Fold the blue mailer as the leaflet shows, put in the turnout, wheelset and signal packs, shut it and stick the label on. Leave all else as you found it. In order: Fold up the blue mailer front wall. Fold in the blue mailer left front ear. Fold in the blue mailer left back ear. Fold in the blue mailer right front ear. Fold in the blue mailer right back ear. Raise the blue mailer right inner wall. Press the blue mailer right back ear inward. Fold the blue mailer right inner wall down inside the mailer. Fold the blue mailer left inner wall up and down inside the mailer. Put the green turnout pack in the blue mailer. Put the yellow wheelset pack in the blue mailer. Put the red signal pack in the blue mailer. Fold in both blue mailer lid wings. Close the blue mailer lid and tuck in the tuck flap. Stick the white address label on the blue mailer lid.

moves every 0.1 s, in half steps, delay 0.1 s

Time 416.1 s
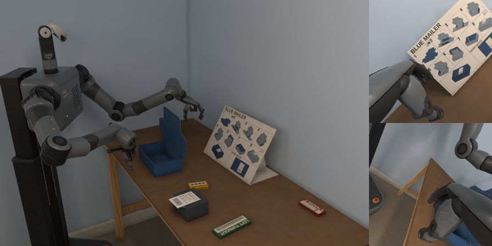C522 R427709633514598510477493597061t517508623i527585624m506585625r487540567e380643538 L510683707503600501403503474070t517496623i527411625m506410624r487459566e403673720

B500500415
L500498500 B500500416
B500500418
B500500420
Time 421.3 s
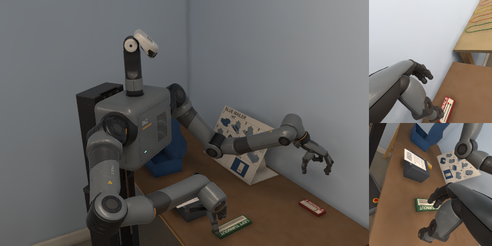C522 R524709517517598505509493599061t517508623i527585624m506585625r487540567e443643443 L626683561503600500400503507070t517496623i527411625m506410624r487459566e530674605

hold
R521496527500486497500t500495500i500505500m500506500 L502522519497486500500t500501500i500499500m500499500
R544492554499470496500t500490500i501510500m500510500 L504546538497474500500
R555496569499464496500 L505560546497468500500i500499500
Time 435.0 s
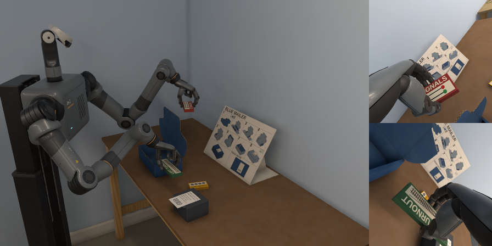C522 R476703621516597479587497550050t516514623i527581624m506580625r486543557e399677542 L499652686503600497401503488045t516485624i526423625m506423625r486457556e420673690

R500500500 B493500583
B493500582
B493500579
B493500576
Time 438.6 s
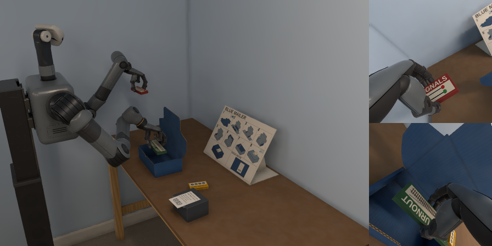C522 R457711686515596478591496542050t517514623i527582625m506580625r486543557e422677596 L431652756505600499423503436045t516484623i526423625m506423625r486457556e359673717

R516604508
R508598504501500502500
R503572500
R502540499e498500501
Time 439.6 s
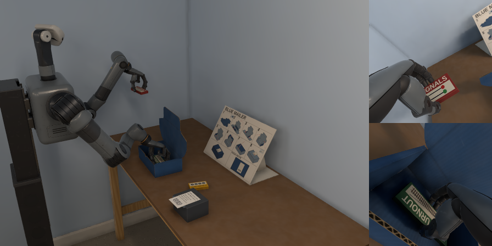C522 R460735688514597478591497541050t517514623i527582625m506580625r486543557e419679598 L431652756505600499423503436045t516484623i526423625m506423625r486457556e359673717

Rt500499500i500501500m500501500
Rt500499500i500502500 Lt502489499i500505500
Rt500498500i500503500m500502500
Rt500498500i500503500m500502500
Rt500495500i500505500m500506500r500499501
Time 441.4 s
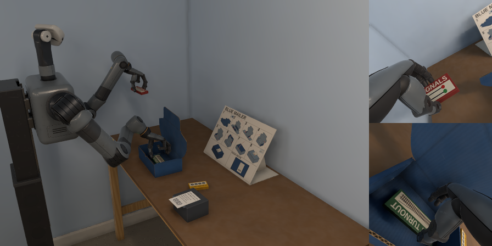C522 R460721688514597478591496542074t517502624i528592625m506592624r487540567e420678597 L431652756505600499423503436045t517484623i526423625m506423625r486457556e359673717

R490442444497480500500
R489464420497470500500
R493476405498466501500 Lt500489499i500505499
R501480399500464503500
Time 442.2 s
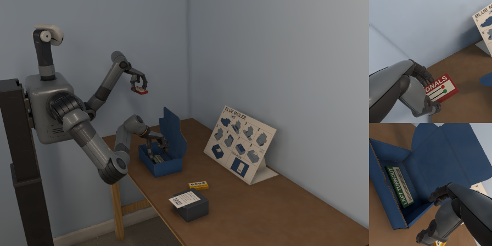C522 R462706653522596486563497577076t517500624i528593625m506593624r487540567e425674555 L431652756505600499423503436045t516484624i526423625m506423625r486457556e359673717

R560496421500464500500
R571500431500464503500
R579504439500464503500
R588508450498464501500
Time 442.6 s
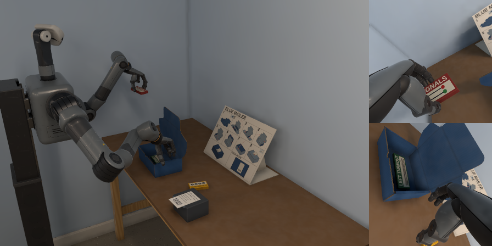C522 R476706637525597493540497592076t517500624i528593625m506593624r487540567e426658535 L431652756505600499423503436045t516484624i526423625m506423625r486457556e359673717

R592510459500464500500
R596512467501464502500
R597514471501464502500
R599514477500464500500
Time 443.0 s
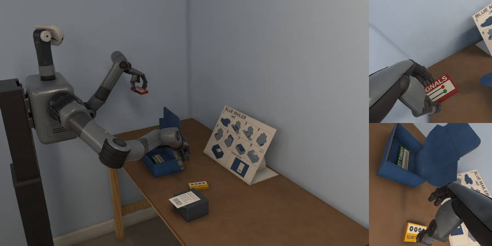C522 R496708630526597500514497599076t517500624i528593625m506593624r487540567e434643532 L431652756505600499423503436045t516484624i526423625m506423625r486457556e359673717

R598516483498464501500
R597514491500462500500
R588514496500464500500
R554510499500478500500
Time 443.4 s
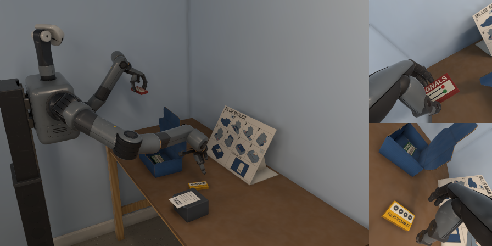C522 R518711627525596507487496599076t517500624i528593625m506593624r487540567e443642544 L431652756505600499423503436045t516484624i526423625m506423625r486457556e359673717

R519504498500492500500
hold
hold
hold
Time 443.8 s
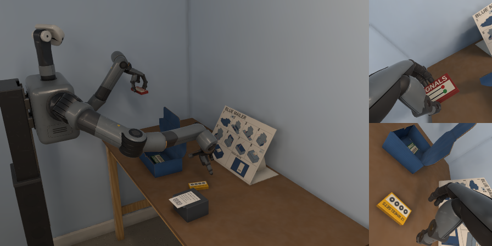C522 R522712627525597509480496598076t517500624i528593625m506593624r487540567e447644553 L431652756505600499423503436045t516484624i526423625m506423625r486457556e359673717

hold
R501502502
R500502500
hold
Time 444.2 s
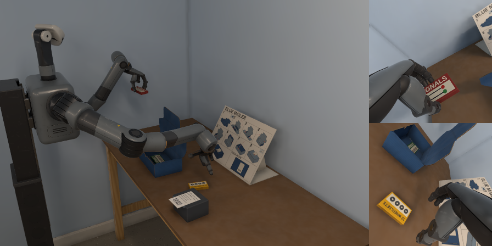C522 R522713627525597508480497598076t517500624i528593625m506593624r487540567e447644553 L432652756505600499423503436045t516484624i526423625m506423625r486457556e359673717

hold
R500500500
hold
R487514500t500502500i500499500
R457546500t500510501i500495501m500495500r500500499
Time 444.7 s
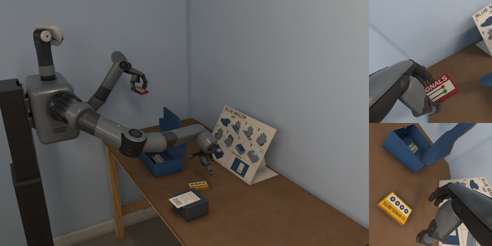C522 R522713627525597508480497598076t517500624i528593625m506593624r487540567e447644553 L432652756505600499423503436045t516484624i526423625m506423625r486457556e359673717

R440574498t500502500i500498500m500498500r500501500
R448586497t500507500i500496500m500496500
R466578498t501520499i499490500m500490499r500500498
R484558499500502500500t500502500i500499500m500498500r500499500
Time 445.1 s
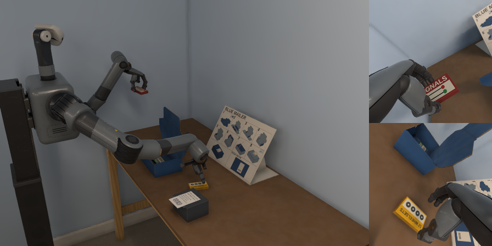C522 R513726627525596508480497598068t517506624i527589625m506590624r487541566e442649549 L431652756505600499423503436045t516484624i526423625m506423625r486457556e359673717

R496534501t500494500i500502500m500502501
R500520500500500500500m500505501r500500501
R500512500
hold
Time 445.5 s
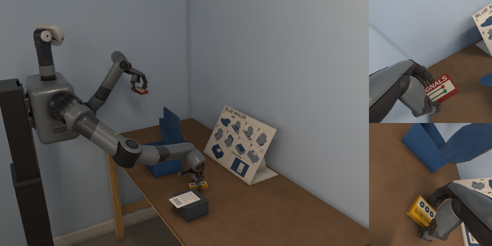C522 R511736627525597508481497598064t517507624i527588625m506588625r487540566e441654551 L432652756505600499423503436045t516484624i526423625m506423625r486457556e359673717

Ri500501500
R500502500
hold
Rt500503500i500496500m500495500
hold
Rt500503500m500495500
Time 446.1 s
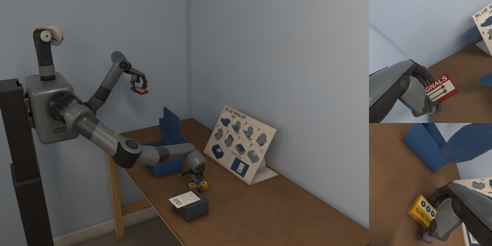C522 R511736627525597508481496598064t517506624i527588625m506586625r487540566e441654551 L431652756505600499423503436045t516484624i526423625m506423625r486457556e359673717

Rt500503500i500496500m500495500
Rt500503500i500495500m500495500
Rt500503500m500494500
Rt500503500i500495500m500494500
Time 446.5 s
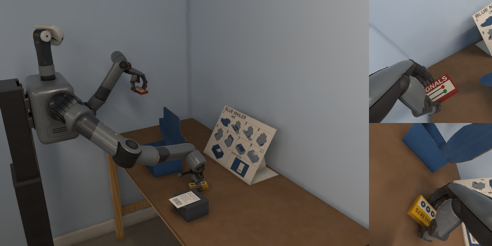C522 R510736627525597509481496598057t517509624i527585625m506580625r487540566e441654552 L431652756505600499423503436045t516484624i526423625m506423625r486457556e359673717

Rt500503500i500495500m500494500
Rt500504500m500494500
Rt500499500i500495500m500499500
Ri500495500m500500499
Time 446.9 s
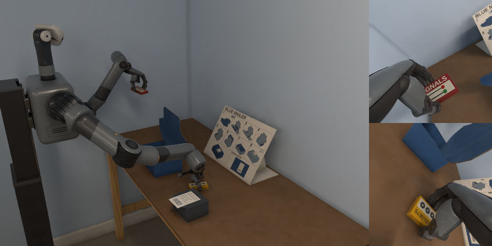C522 R510736627525597509481496598051t517511624i527582625m506575625r487540566e441654552 L431652756505600499423503436045t516484624i526423625m506423625r486457556e359673717

hold
Ri500495500
Ri500495500
hold
Ri499495500
Ri499494500
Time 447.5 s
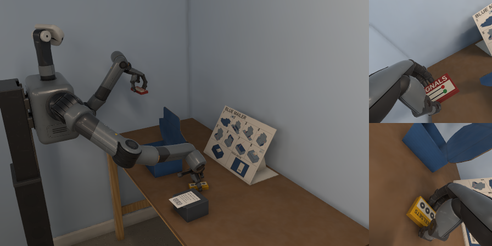C522 R510736627525597509481496598050t517510624i526577625m506576625r487540566e441654551 L431652756505600499423503436045t516484624i526423625m506423625r486457556e359673717

hold
Ri499494500
Rt500502500i500498500
Rt500506500i500497499m500498500r500500499
Rt501510499i500495498m500496499r500500497
Rt501511499i499493499m500495499
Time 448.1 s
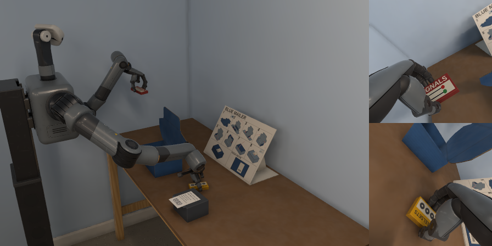C522 R510736627525597509481496598048t517510624i526574625m506575624r487540566e441654551 L431652756505600499423503436045t516484624i526423625m506423625r486457556e359673717

Rr500500497
Rt500511499i499492499m500494499r500500497
hold
Rr500500497
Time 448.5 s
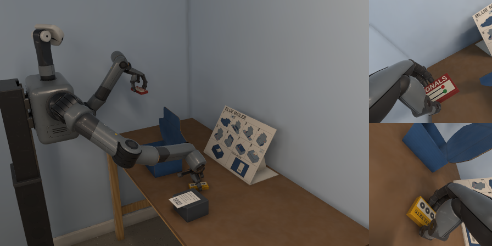C522 R510736627525597509481496598045t517512624i526574625m506574624r487540562e441654551 L431652756505600499423503436045t516484624i526423625m506423625r486457556e359673717

R492486499
R472452496t501511499r500501497
R453426501e491452436
R439420509500496500500
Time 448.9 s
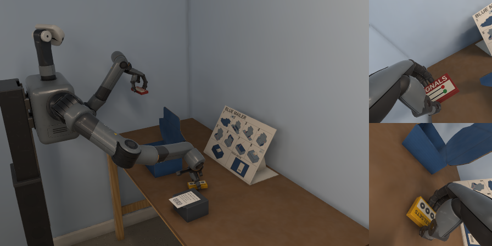C522 R508732626525597508481497598045t516512624i526573625m506574624r487541559e440651547 L432652756505600499423503436045t516484624i526423625m506423625r486457556e359673717

R430430521500494500500r500501498
R428444535500492500500
R427458546501492502500
R426470554501492502500
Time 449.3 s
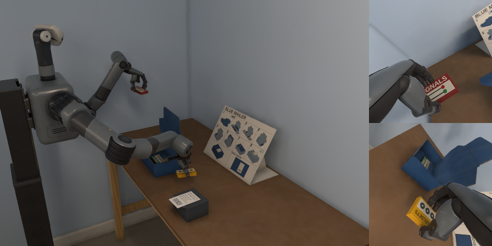C522 R494716630525596509477497597045t516512624i526573625m506574624r487542557e438642536 L431652756505600499423503436045t516484624i526423625m506423625r486457556e359673717

R426482562500492500500
R431490571500492500500
R436496574500492500500
R441500578501490502500
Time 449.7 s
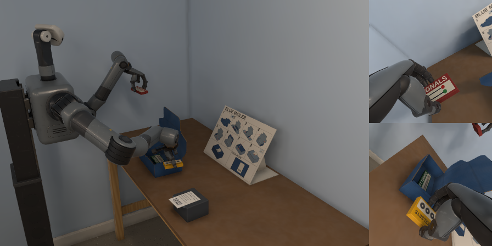C522 R478712643524596510472497596045t516512624i526573625m506574624r487542556e438644538 L431652756505600499423503436045t516484624i526423625m506423625r486457556e359673717

R445504583501490502500
R450504586500492500500
R456502587500492500500
R461498590502492499500
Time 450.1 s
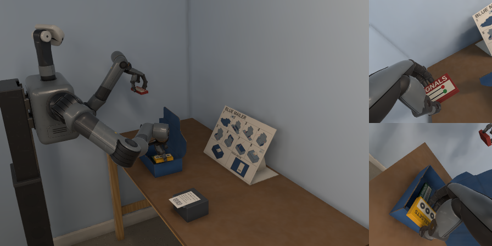C522 R466712661523597512466496594045t516512624i526573625m506574624r487542556e441652549 L432652756505600499423503436045t516484624i526423625m506423625r486457556e359673717

R468494593502492499500
R473488593500492500500
R482486575500492500500
R491492537
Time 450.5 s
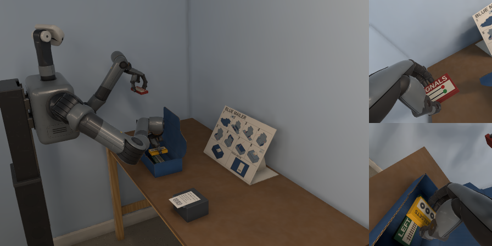C522 R458711681522597513460496592045t516512624i526573625m506574624r487542556e444657566 L431652756505600499423503436045t516484624i526423625m506423625r486457556e359673717

R497498510
hold
hold
Rt502511499r500501500
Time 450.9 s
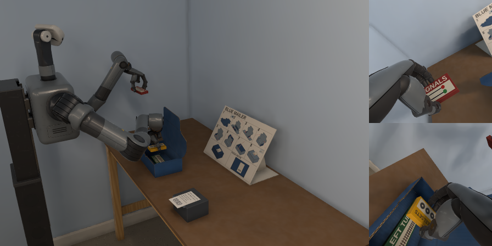C522 R457710686522597514458496591045t516512624i526573625m506574624r487542556e444657571 L431652756505600499423503436045t516484624i526423625m506423625r486457556e359673717

hold
R500498500
hold
hold
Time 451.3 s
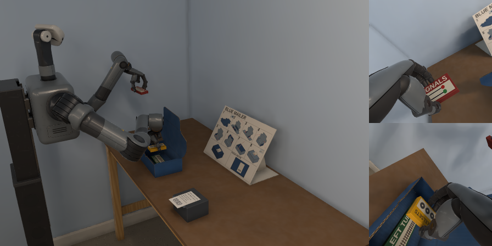C522 R457710686522597514458496591045t517512624i526573625m506573624r486543556e444657570 L431652756505600499423503436045t516484624i526423625m506423625r486457556e359673717

hold
hold
R509534506
R520570510
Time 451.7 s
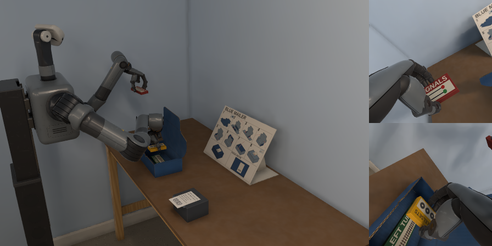C522 R457711686522596514458496591045t517512624i526573625m506573624r486543556e444657570 L431652756505600499423503436045t516484624i526423625m506423625r486457556e359673717

R516588508e488520524
R507582502e486520518
R500560500e489516511
R499536498
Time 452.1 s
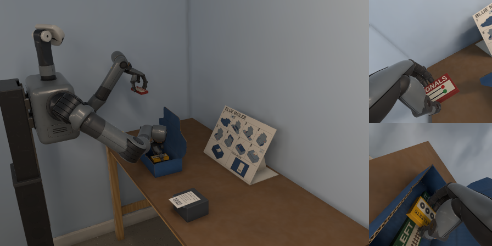C522 R460729687522597514458496591045t517512624i526573625m506573624r486543556e442661575 L432652756505600499423503436045t516484624i526423625m506423625r486457556e359673717

R499514498
R499504498
hold
hold
R500500500500500500500
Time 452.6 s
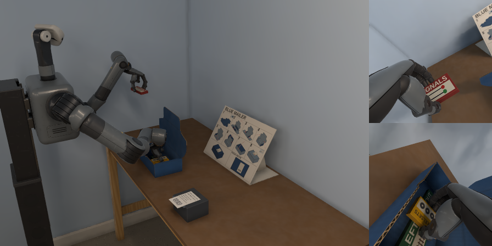C522 R460731688522596515458496591045t517511624i526573625m506573624r486543556e441663576 L431652756505600499423503436045t516484624i526423625m506423625r486457556e359673717

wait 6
Rt500512499
Rt500508499i500496499m500497499
Rt500502500i500499500m500499500
Rt500499500i500501500m500501500
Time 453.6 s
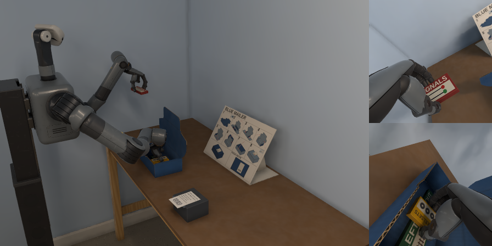C522 R460731688522596515458496591046t517511623i526573625m506573624r486543556e441663576 L431652756505600499423503436045t516484624i526423625m506423625r486457556e359673717

Rt501499500i500502500m500502500
Rt501499500i500503500m500502500
Rt500498500i500503500m500503500
Rt500494500i501509500m500508500r500499502
Rt500496500i501512500m500509500r500498506 Lt502489499i501505500m499505499
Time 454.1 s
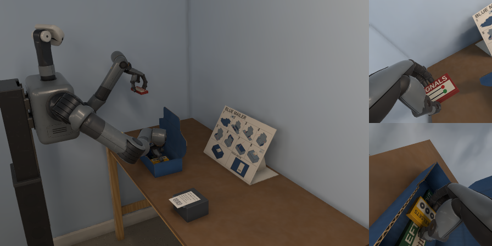C522 R460731688522596515458496591051t517508624i526576625m506576624r486543556e441663576 L431652756505600499423503436045t516484624i526423625m506423625r486457556e359673717

Rt500499500i501512500r500497507
Rt500503500i501508500r500498506
Rt500504500i500501500r500500505
Ri500497500r500500503
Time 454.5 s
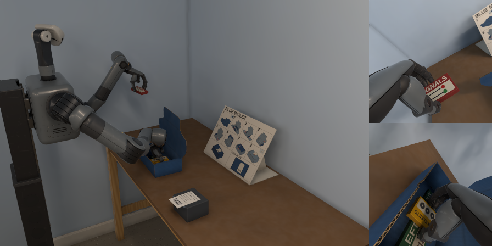C522 R460731688522596515458496591063t517507624i527589625m506584624r487540564e441663576 L431652756505600499423503436045t517484624i526423625m506423625r486457556e359673717

Ri500496500
Rr500500501
hold
R500494500i500499500 L504506492
R502472499497500500500 L514530462500504500500
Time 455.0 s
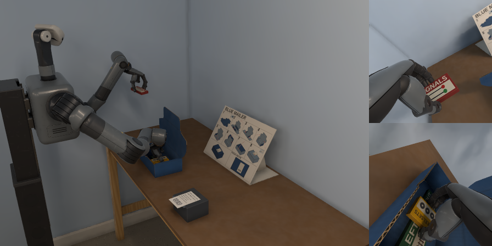C522 R460731688522596515458496591060t517509624i527585625m506584624r487540567e441663576 L431652756505600499423503436045t517484624i526423625m506423625r486457556e359673717

R502446496 L525556433499508498500
R500420497 L529566420499510498500t500489498i501505499m499505499
R501412492500504500500 L531566416497510500500
R501436469500516503500 L531568418498508501500
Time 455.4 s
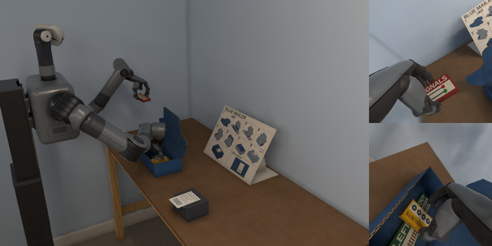C522 R460721687522597513458497591059t517509624i527585625m506584624r487540567e443659574 L436662744505600498420503439045t517484624i526423625m506423625r486457556e356679710

R503468442499528508500 L531568418497508500500
R504484426500534510500 L531566418499510498500e474522467
R506484425500534510500 L531566418499510498500e467514490
R504484426500534510500 L529568420497508500500e471510492
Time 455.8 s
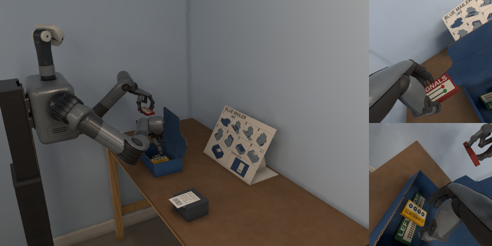C522 R461711676520598510475496597059t517509624i527585625m506584624r487540567e442658562 L443676727505600497417503445045t517484623i526423625m506423625r486457556e352684701

R504484429499534508500 L528568421497508500500
R504486429499534508500 L529568420499510498500e487512477
R505484428499534508500 L531566418499510498500e488506491
R506484425499534508500 L531566418499510498500e495502496
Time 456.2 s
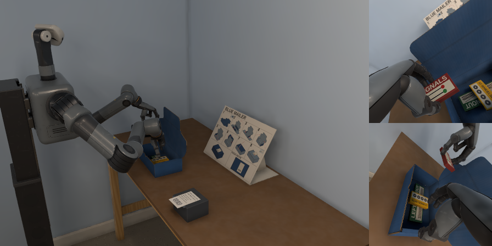C522 R462707661515599505501495600059t517509624i527585625m506584624r487540567e436657547 L450691709506600495413502451045t517484623i526423625m506423625r486457556e347687698

R505484428499534508500 L530566421499508498500e500504487
R504486429500534510500 L530568421497508500500e506500495
R505484428500534510500 L528560428497508500500e511496504
R507484427499534508500 L516536458e506498505
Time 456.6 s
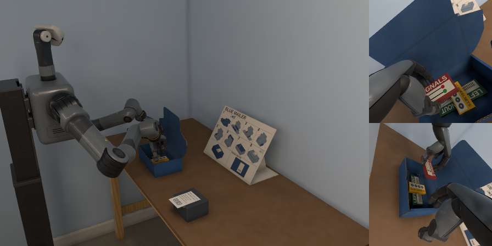C522 R463704644509600502527496596059t517509624i527585625m506584624r487540567e429653534 L456705691506600494410502457045t517484623i526423625m506423625r486457556e347687697

R505484428497534510500 L505512486499502498500
R504484429497534510500 L500498500
R503484435499532508500
R502492460
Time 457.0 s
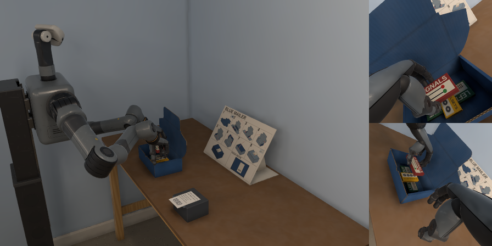C522 R464700628502600500551499586059t517509624i527585625m506584624r487540567e422646522 L459710685506600493409503459045t517484623i526423625m506423625r486457556e348687697

R500498487498506501500
hold
R501500504500500500500
hold
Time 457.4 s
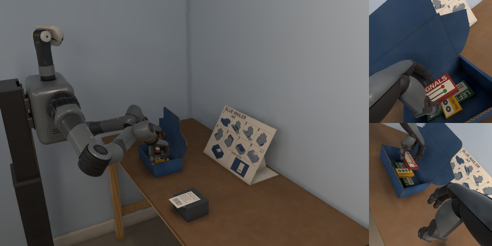C522 R465699623499600499558501581059t517509624i527585625m506584624r487540567e419643519 L459710686506600493409503459045t517484623i526423625m506423625r486457556e348687697

hold
R499500498
hold
L498500501
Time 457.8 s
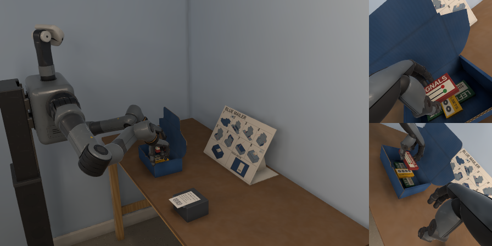C522 R465699623499600500558501582059t517509624i527585625m506584624r487540567e419643519 L459710686506600493409503459045t517484623i526423625m506423625r486457556e348687697

hold
hold
L502504499
L510526500
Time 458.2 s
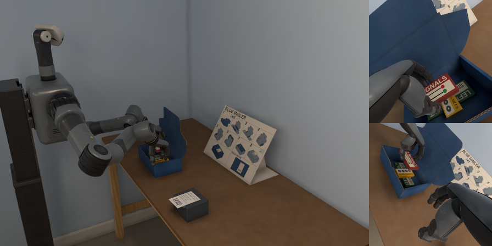C522 R465699623500600500558501582059t517509624i527585625m506584624r487540567e419643519 L458710686506600493409503459045t517484623i526423625m506423625r486457556e348687697

L520550503
L515566503
L506566501
L498552501
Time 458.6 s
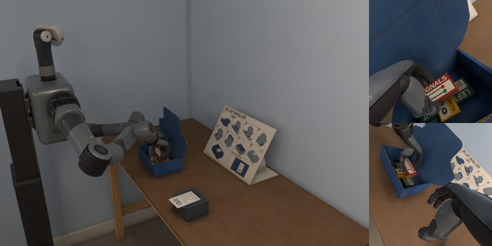C522 R465699623499600500558501582059t517509624i527585625m506584624r487540567e419643519 L461721686506600493409502459045t517484623i526423625m506423625r486457556e349687696

L497534500
L500516500
L500504500
hold
